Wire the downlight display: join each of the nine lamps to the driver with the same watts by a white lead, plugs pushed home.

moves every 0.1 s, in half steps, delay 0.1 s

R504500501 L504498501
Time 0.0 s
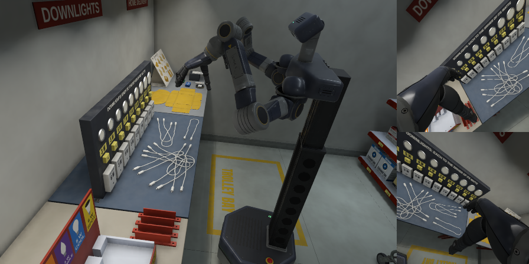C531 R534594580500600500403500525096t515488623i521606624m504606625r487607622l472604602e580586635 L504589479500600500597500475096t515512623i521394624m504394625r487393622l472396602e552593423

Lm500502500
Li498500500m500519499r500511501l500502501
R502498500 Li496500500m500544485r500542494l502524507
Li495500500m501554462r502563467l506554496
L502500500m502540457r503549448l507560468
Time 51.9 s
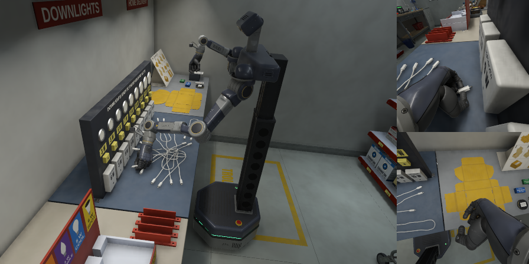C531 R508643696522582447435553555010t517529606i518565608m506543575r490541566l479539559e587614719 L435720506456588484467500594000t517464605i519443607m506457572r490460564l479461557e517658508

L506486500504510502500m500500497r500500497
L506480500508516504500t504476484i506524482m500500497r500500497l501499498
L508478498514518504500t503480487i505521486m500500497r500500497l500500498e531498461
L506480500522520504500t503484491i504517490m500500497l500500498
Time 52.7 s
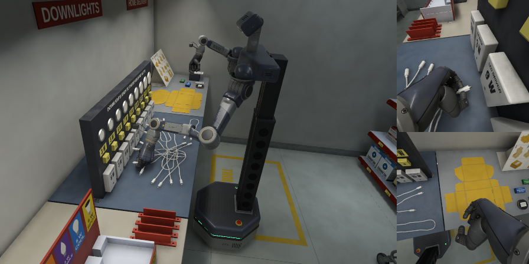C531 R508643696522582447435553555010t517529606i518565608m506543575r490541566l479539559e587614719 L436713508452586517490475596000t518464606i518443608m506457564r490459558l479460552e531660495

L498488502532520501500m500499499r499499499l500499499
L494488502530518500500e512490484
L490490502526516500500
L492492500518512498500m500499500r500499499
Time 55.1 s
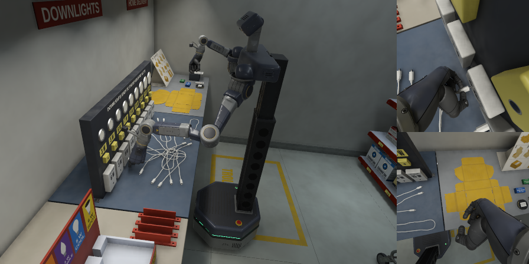C531 R508643696522582447435553555010t517529606i518565608m506543575r490541566l479539559e587614719 L429710510467578554511447584000t517464605i518443608m506455563r490457556l478459551e527654493

L492494508
L490492506
L488492504
L484492506
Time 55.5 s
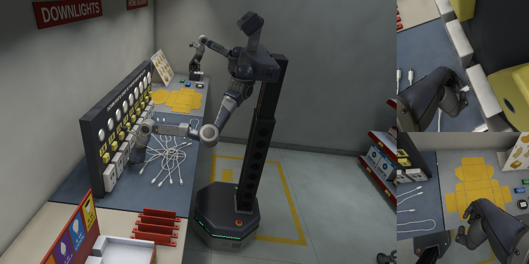C531 R508643695522582447435553555010t517529606i518565608m506543575r490541566l479539559e587614719 L429710510467578553510447584000t516463605i518443608m506455563r490457556l478459551e526654493

L478492508
L478492512
L478490514
L478490516
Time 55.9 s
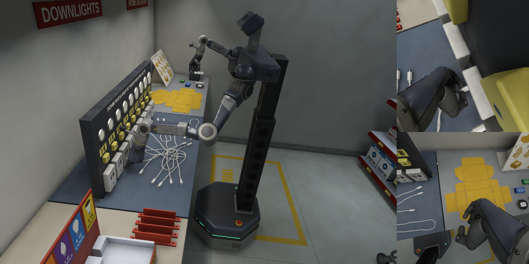C531 R508643695522582447435553555010t517529606i518565608m506543575r490541566l479539559e586614719 L427709511467578553509447584000t515463605i518442608m506455563r490457556l478459551e524653494

L482490514
L486490512
L488492510
L488492510
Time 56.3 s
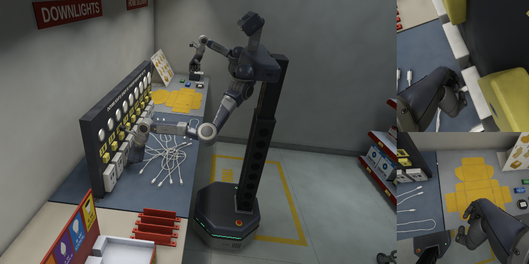C531 R508643695522582447435553555010t517529606i518565608m506543575r490541566l479539559e587614719 L427709511467578553509447584000t514462605i518441608m506455563r490457556l478459551e524653494

hold
hold
L494496506t505482488i505522486
L498498502t502493496i502509496e504496492
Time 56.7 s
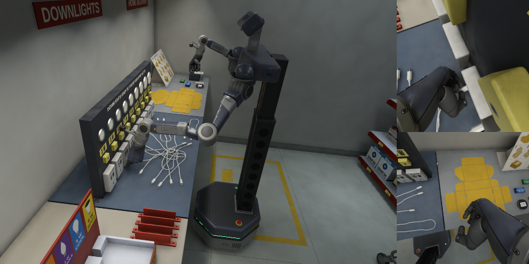C531 R508643695522582447435553555010t517529606i518565608m506543575r490541566l479539559e587614719 L427709511467578553509446584000t515462605i518442608m506455563r490457556l478459551e524653494

L498498502t500501500i500499500
L498498504t500502500i500498500
Lt500503501i500497500
L502498502t500504501i500497500
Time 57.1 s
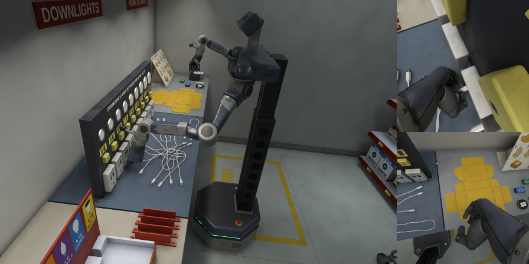C531 R508643696522582447435553555010t517529606i518565608m506543575r490541566l479539559e587614719 L426709511466578553511447584003t515465605i518438609m506455563r490457556l478459551e525653493

L508488498500500500500t501506501i499495499m500501505r500500503l500500503
L518480492t502504501m500501506r500501503l500501503
L540472483500498498500t502503500m500500506r500502507l501502506
L564472481498498498500i500501500m500500506r500501504l500501503
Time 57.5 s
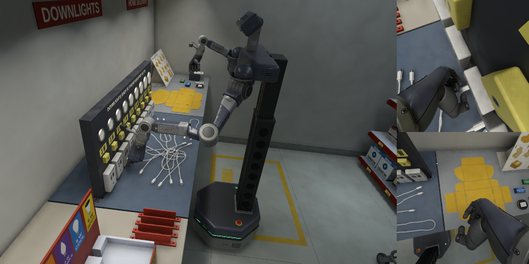C531 R508643696522582447435553555010t517529606i518565608m506543575r490541566l479539559e587614719 L431706509467578553510447584010t516470606i517434608m506456569r490459560l478460554e528653490

L568472501492500502500t501501500m500500505r500500504l500500502
L561472531486502504500r500500502l500500502e538510487
L543470567480506504500m500500502r500500502e508502498
L527470590474506506500r500500502e478500512
